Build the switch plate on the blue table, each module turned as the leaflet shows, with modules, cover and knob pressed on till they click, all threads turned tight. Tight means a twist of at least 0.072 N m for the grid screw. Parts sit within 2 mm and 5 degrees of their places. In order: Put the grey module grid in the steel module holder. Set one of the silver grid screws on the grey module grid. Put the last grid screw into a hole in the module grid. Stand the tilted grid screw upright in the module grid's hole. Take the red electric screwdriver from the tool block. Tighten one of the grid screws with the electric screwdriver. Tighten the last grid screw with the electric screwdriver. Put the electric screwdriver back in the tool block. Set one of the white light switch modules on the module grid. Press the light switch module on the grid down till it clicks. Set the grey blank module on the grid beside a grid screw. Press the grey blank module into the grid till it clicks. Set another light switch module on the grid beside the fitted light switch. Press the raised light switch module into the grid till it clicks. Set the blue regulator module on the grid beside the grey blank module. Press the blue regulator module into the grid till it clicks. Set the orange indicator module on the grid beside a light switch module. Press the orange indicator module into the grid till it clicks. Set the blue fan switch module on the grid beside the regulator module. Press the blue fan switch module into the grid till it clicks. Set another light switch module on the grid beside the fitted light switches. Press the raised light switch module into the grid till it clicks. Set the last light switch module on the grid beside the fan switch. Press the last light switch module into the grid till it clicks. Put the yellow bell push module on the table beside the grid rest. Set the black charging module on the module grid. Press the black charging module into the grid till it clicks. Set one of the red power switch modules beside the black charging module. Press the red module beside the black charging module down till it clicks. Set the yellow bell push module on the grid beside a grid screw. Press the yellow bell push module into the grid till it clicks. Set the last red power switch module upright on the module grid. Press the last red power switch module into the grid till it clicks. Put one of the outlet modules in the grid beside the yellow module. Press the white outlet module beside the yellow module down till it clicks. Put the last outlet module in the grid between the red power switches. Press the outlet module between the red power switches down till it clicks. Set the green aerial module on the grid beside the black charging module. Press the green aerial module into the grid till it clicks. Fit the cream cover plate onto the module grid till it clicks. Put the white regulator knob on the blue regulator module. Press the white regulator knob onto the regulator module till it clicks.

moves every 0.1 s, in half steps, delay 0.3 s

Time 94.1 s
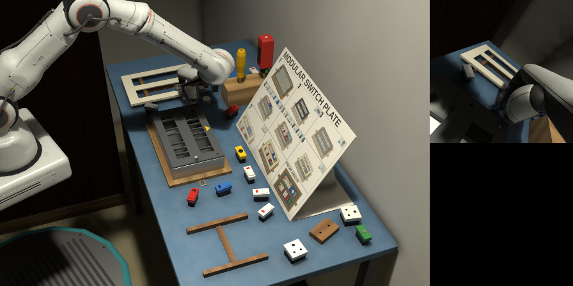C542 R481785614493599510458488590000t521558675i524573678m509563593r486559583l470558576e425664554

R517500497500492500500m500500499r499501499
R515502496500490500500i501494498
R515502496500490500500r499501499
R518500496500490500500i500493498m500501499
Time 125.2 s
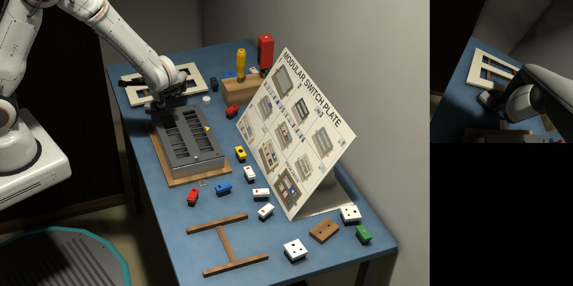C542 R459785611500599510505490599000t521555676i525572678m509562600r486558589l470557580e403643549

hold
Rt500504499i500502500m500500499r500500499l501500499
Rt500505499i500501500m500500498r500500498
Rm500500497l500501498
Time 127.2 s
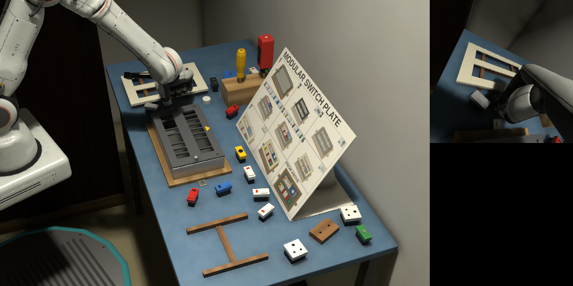C542 R465785613500600503512497599000t520557676i525569677m509562596r486559586l470557578e403644551

R512498504500518497500i499505501m500500505r500499504l501499504
R512498504498520499500t502502500m500500505r500499504
R514498505500522500500t501503500i499503501r500500503l501499503
R515498506501524498500t501508499i500498499l500500501
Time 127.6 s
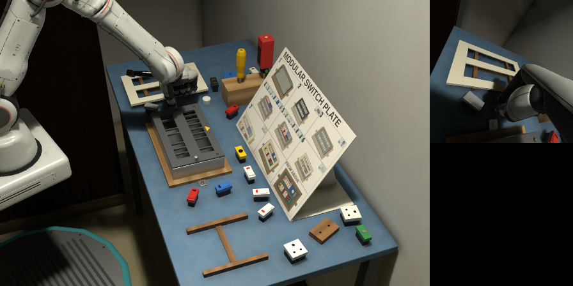C542 R468785614500600503520497598000t520557677i524570677m509562599r486558588l469557580e403644552

R514498505500522497500t501508498i500497499m500500497r499500497l500500498
R512498504500522497500t501507498i501495498m500500495l501500496
R512498504501520498500t502507498i501493498r500500496l501501496
R510498503501518498500t502508498m500500496r500501496l501501497
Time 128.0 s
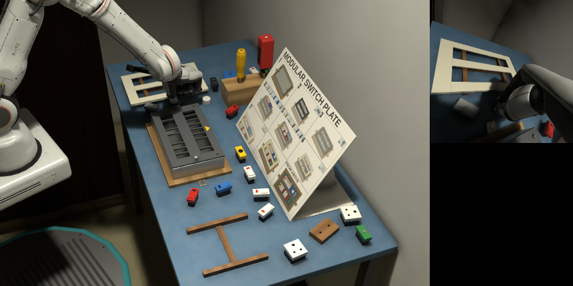C542 R471785615500600503537498593000t520559677i524571678m509562603r486558592l470556583e402644552

R513498502501518498500t502507498i501494498m500500496r500501496l501501497
R510498503498518499500i501493498m500500496r500501496l500501497
R510498503498518499500t502508498i501493498m500501496l500501497
R512498501500518497500r500501498
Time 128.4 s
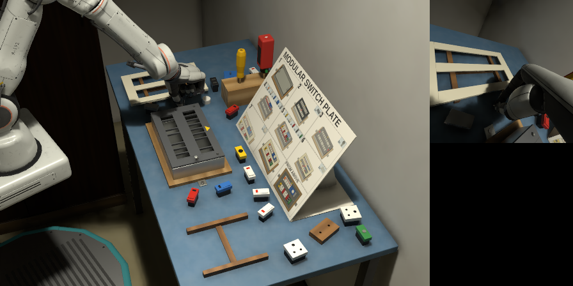C542 R474785616501600503551497586000t520560677i524572678m509562597r486558586l470557578e401643553

R513498499501518498500t503509498m500501498r499502498
R510498500501518498500i501494498
R510498500498518499500t503510497i501494498m500500501r500501500
R508498499498514499500m501500500
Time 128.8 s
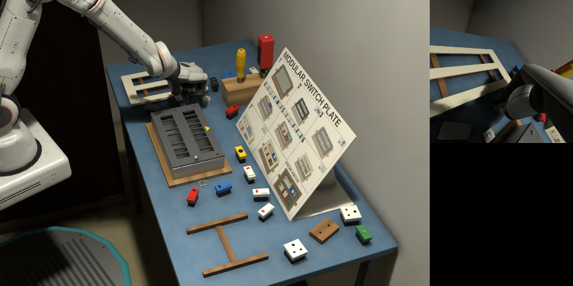C542 R477785617501600502562497578000t519558677i524570678m509563592r486559583l469558575e400643554

Rt503502499i499504501m500500501
R500498500t504511497i501494498m500499503r500499502l501499502
Rt503502499i499503501m500499506r500498505l501499504
R497494500m500499508r500498507l501498506
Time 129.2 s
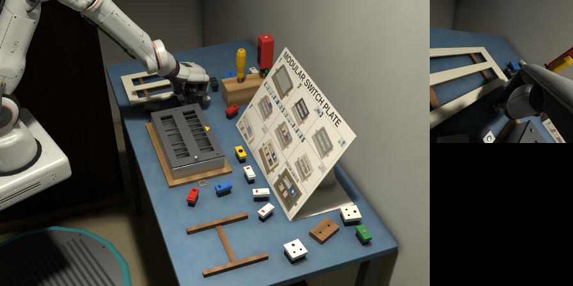C542 R479785617501600502571498570000t518558677i524570677m509563592r486560582l469558575e400643555

R497488500t503509498i501495498m500500503r500499503l500499503
R497478500t502503500i500499500m500500502r500500502l500500502
R498468499m500500502r500500502l500500502
R498458499t502503499i500502500m500500504r500500504l500500503
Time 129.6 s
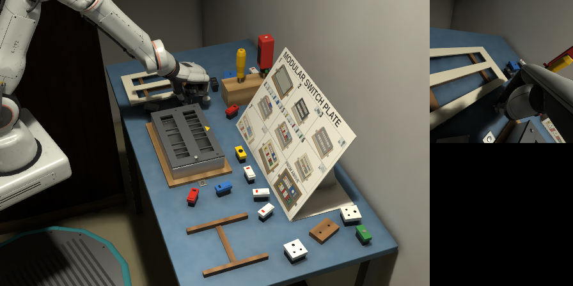C542 R479785617502600502571498571000t520558677i523573678m509562600r486558588l470556580e399643555

R498450499m500500504l500499503
R498448499r500499503
R497466498m500500502l501500501
Rl501500501
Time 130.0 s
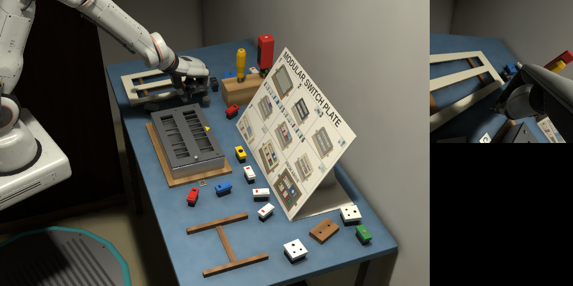C542 R479777617502600502571497571000t519556678i524573678m509562602r486558591l469556582e394640552

hold
Rt502504499
R500498497t502503499
Ri500502501
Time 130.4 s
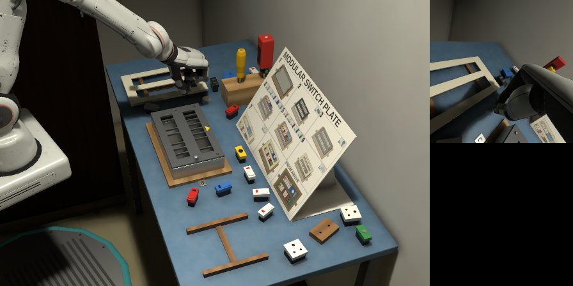C542 R479772617502600502571497571000t519556678i524572678m509562605r486557593l470555584e391638551

hold
hold
Rt502504499
hold
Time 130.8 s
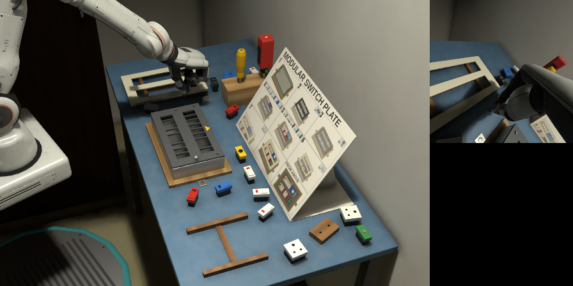C542 R479772617502600502571497571000t520555678i524573678m509562605r486557594l470555584e391638551

Rt501504499i500500499
Rm500500499r499500499
Rl500500499
Rt501502499i499502500
Ri499503501m500500501r500501500l500500501
Ri500503501l500500501
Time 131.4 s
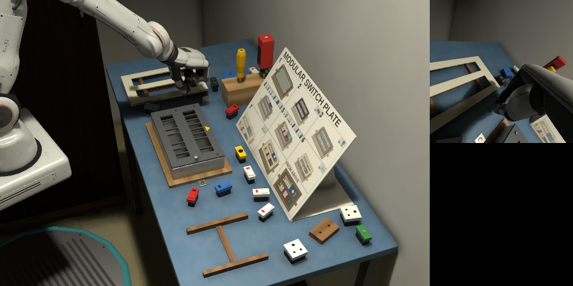C542 R479772617502600502571497571000t520556677i524572678m509562604r486557593l470555584e391638551

Rr500500501
Rt502505499i501498499m500500499r500500499l501500499
Rt502508498i501494498m500500496r500500497l501501497
Rt501506498i500496498m500499495r500500496l501501496
R501498498500494500500t501504499i500497499
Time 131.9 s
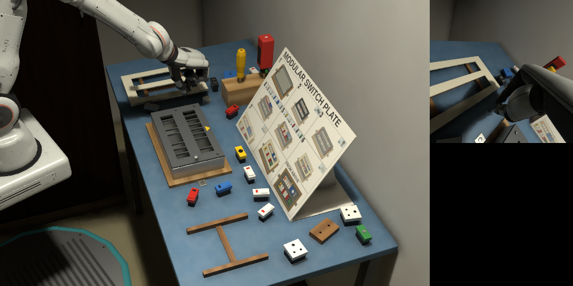C542 R479772617502600502571497571000t520556677i524575679m509562605r486557593l469555585e391638551

R504500498499476502500t501498500i500502500m500500501r501500500l500499500
R508502496496460502500t501490500i499509500m500501504r500500503l500500502
R507504493495454504500t501488500i499512500m500501505
R506508495496456505500i498510500r499500503l500500503
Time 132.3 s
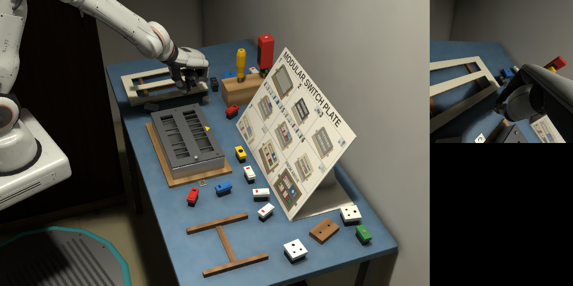C542 R479772617502600502568497574000t520558676i524575679m509561600r486557590l470556581e393639551

R505518496499466504500
R504526495500478503500t500499500r500500501
R502530497499490502500
R498528499
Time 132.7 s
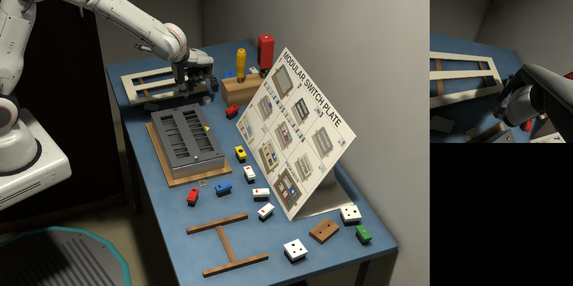C542 R480773616500600499540501592006t521547676i523586679m509562605r486557593l469556584e401643552

R498528499
R498524499t500501500
R498520499
R498516499
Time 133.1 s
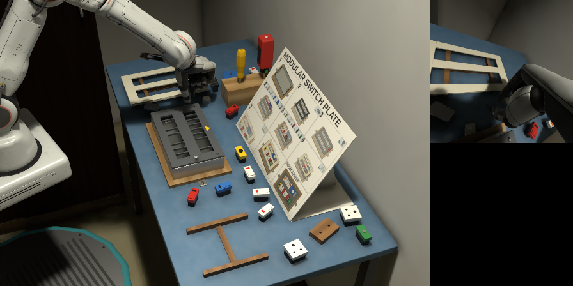C542 R481780616498600498534503594007t521546676i522587679m509562606r486557594l469556585e406646553

R498510499
R498506499
hold
R498500499
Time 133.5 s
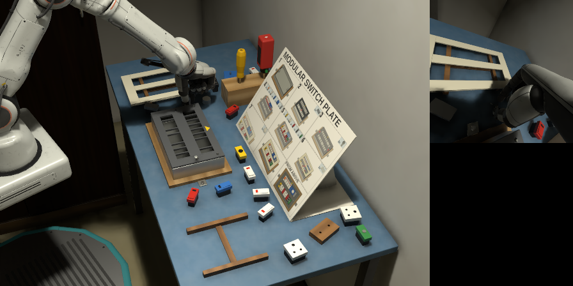C542 R481784616498600498534503594006t521547676i522587679m509562606r486557594l469556585e408648554

hold
hold
R500498497504500498500t500504500i500496500
R501500496507500497500i500495500
Rt500504500i500495500
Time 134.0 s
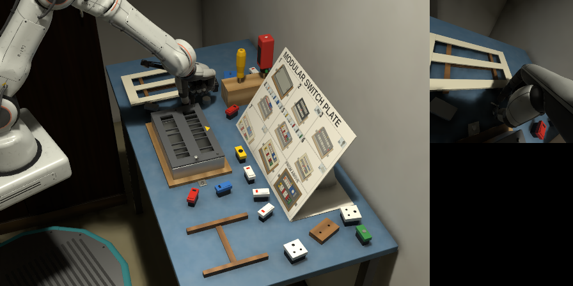C542 R481785616499600498534502594006t521547676i522587679m509562606r486557594l469556585e408648554

Rt500504500i501495500
R498498499t500504500i501495500
Rt500504500i501494500
Rt500504500i500494500
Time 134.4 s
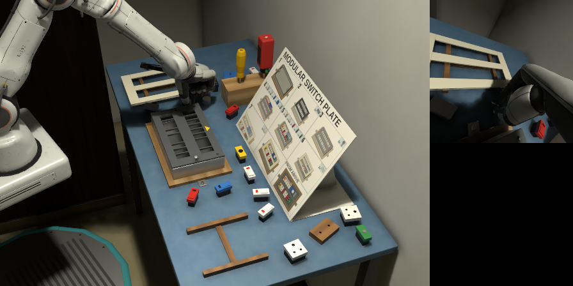C542 R481785616500600501534499594000t521551676i522582679m509562606r486557594l469556585e408648554

Rt500504500
Rt500501500
Rt500503499i501495498m500500497r500501497l501500498
Ri501494498m500499495r500500496l501501496
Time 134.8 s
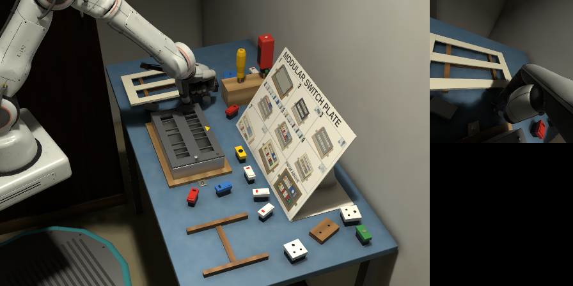C542 R481785616500600501534499594000t521555677i523577679m509562606r486557594l469556585e408648553

Rt500505498i501494498r500500496
Rm500500495r500500496l500500496
R498500499500506500500
R496500499500514500500m500501497r500501497l500500498
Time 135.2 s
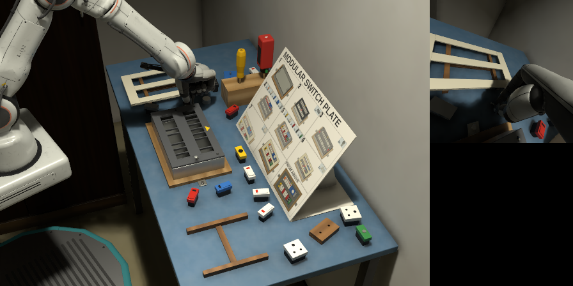C542 R481785616500600501534499594000t521556677i523574678m509562602r486557591l470556582e408648553

R496502499500516500500
R497502498500516500500
R498500499500518500500
R497500500498518499500
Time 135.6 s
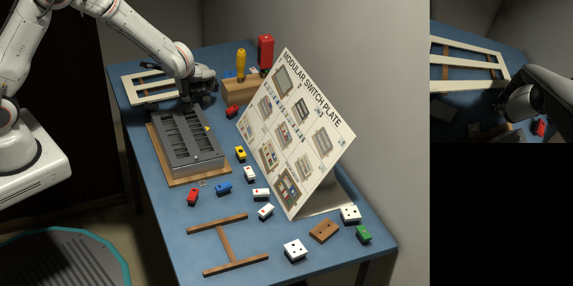C542 R481785616499600501540499592000t521557676i524572678m509562598r486558587l469556579e406647554

R496502499498516499500
R497500498501516498500
R498500499501516498500
R497500498498516499500
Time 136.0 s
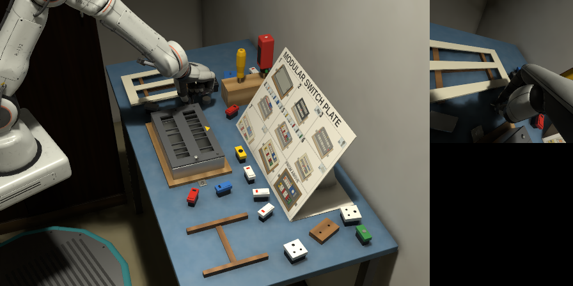C542 R480785616499600501552500586000t520558676i524572678m509562597r486558586l469557578e404645554

R497500498498516499500i500496499m500500499
R498500499500516500500t501503500
R498500499500510500500i501496499
hold
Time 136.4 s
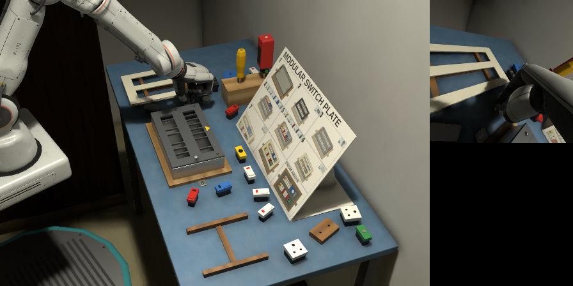C542 R480785616500600501562499579000t520557676i524573678m509562597r486558586l469557578e402644554

hold
hold
R498498499
R497494500
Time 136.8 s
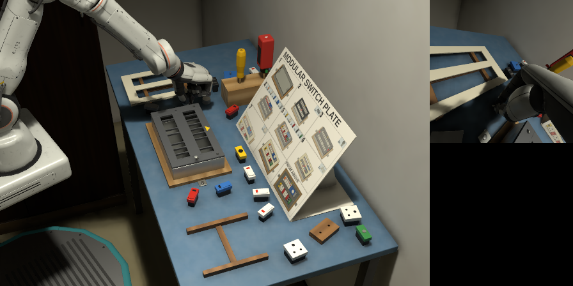C542 R480785616500600501566500575000t521557676i524572678m509562597r486558586l469557578e401644555

R497488500
R498480499i500497499
R498464499
R498448499
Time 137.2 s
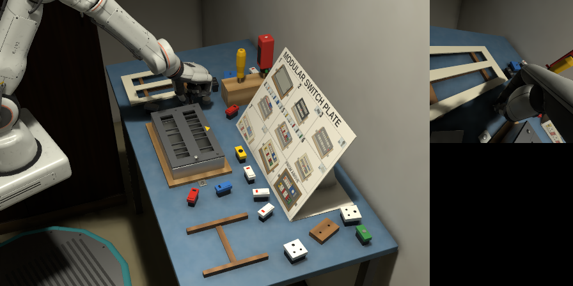C542 R480785616500600501566500575000t520557677i524572678m509562596r486558586l469557578e400643554

R498430499
R497424498
R497424498
R498436496
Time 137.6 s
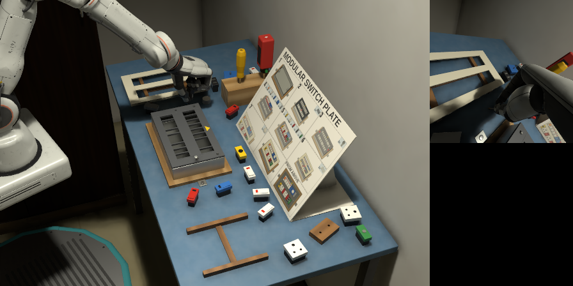C542 R480776616500600501566499575000t520556677i524573678m509562596r486558586l469557578e394640551

R500460497499500502500
hold
hold
Ri501497499
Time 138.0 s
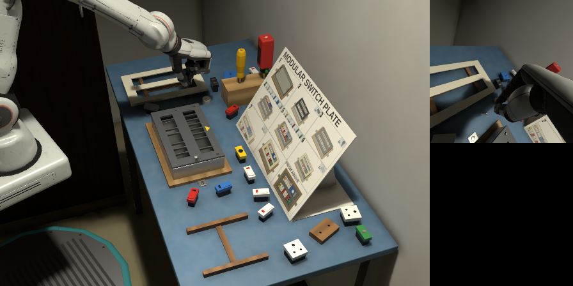C542 R480761616501600501567499575000t520556677i524573678m509562596r486558586l469557578e387636547

Rt502503499
hold
Rt501501499i500501500
Rt500485503i498517504m500500502
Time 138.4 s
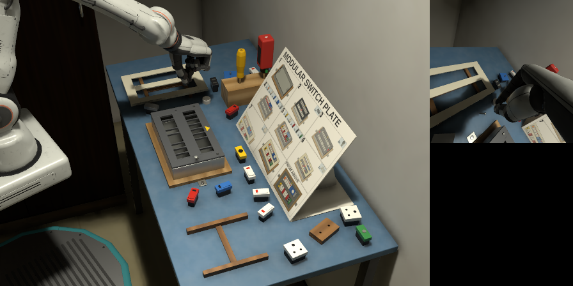C542 R480760616500600501566500575000t520556677i524574678m509562596r486558586l469557578e387636548

Rt500467505i497548504m500499504r500500502l501500501
Rt501447502i498566498m500499507r500500503l501500502
Rt501444496m500500507r500498505l501499505
Ri500527495m500500503r500498504l500499505
Rt500478495i500515495m500500502r500500503l500500503
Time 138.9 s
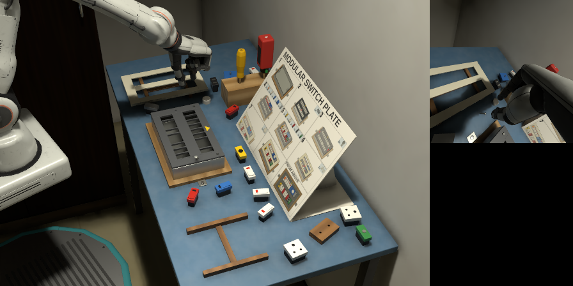C542 R480760616500600501566500575042t521525681i521616683m509562601r486558588l470556579e387636548

Rr500501502l500500502
Ri500507498
Rt500499500i500506498
hold
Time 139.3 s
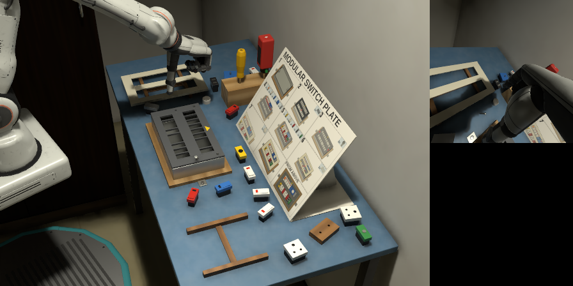C542 R480760616500600501566500575095t521485675i521642678m509561605r486557593l470556584e387636548

Rt500503501i500499500
Rt500513502i500494501
Rt500517501i500490500
Rt500514500i500493499
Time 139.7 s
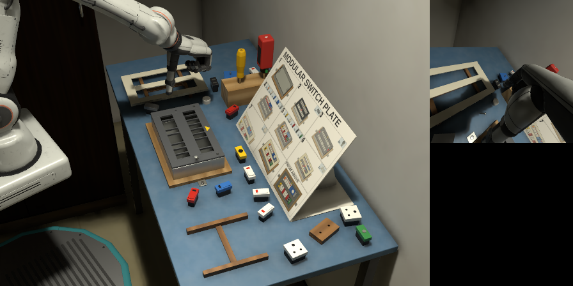C542 R480760616500600501566500575097t521485675i521644678m509561605r486557593l470556585e387636548

Rt500510499i500495498
Rt500511500i500494499
Rt500514500i500489500
Rt500514500i500487500
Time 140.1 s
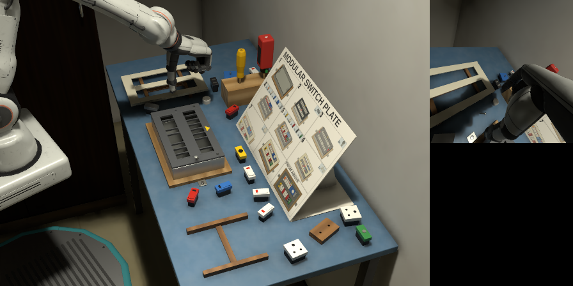C542 R480760616500600501566500575073t521503676i522632678m509561605r486557593l470556585e387636548

Rt500511498i500488500
Rt500509493i500488494
Rt500509486i500488487
Rt501507486i502488480
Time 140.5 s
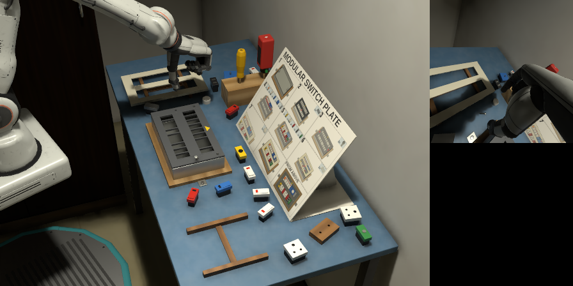C542 R480760616500600501566500575050t521519676i522618678m509561605r486557593l470556585e387636548

Rt500503492i502490485
Rt502506491i502490492
Rt502511493i501490498
Rt502512495i501489500
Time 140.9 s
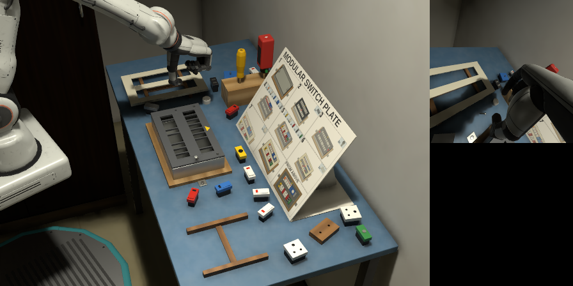C542 R480760616500600501566500575031t522529661i523601658m509561605r486557593l470556585e387636548

Ri501495500
Ri500495500
Rt500504500i500496500
Rt499497499i500499499
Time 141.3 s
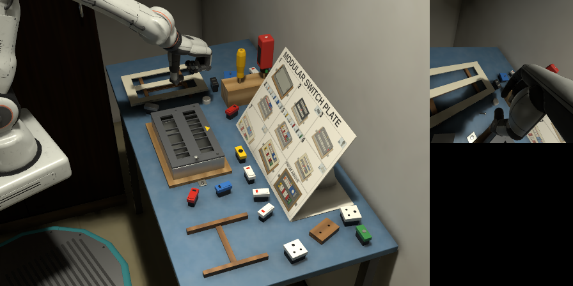C542 R480760616500600501566500575014t524541655i525589657m509561605r486557593l470556585e387636548

Rt500500499i501497499m500500498r499500498l500500498
Rt500501500i500499500m499500500r499500501l501500500
Rt500506500r500500501
Rt500502500l500500501
